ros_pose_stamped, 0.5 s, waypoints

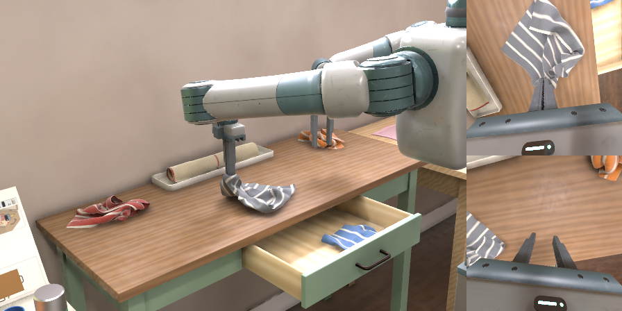R 658 -230 977, 0 0 -100, -35 -94 -1, 46. L 682 172 971, -1 0 -100, -99 16 1, 2. Base. Camera -589 1182 1622, 73 -59 -34, -64 -77 -4
right_pose: {position: {x: 0.6583, y: -0.2299, z: 0.9775}, orientation: {x: -0.984, y: 0.179, z: -0.001, w: 0.002}}
right_gripper: {position: 0.0456}
left_pose: {position: {x: 0.6815, y: 0.1724, z: 0.9709}, orientation: {x: 0.647, y: -0.763, z: -0.003, w: 0.002}}
left_gripper: {position: 0.0023}
base: {forward: 0.0000, left: 0.0000, turn_left: 0.000}

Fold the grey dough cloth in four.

right_pose: {position: {x: 0.6583, y: -0.2300, z: 0.9774}, orientation: {x: -0.984, y: 0.179, z: -0.001, w: 0.003}}
left_pose: {position: {x: 0.6829, y: 0.1853, z: 0.9674}, orientation: {x: 0.570, y: -0.822, z: -0.003, w: -0.002}}
left_gripper: {position: 0.0029}
base: {forward: -0.0001, left: 0.0000, turn_left: 0.000}
